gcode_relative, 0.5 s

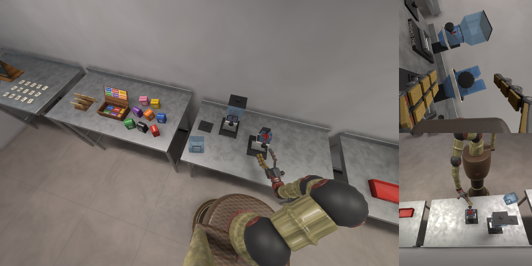R 560 -123 927, 85 51 12, 2 -26 97, 112. Base. Camera 41 206 1931, 47 15 -87, 29 -96 0

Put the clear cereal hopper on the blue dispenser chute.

G91 G1 X-22.7 Y77.8 Z19.6 A7.4 B16.2 C15.4 S127.6
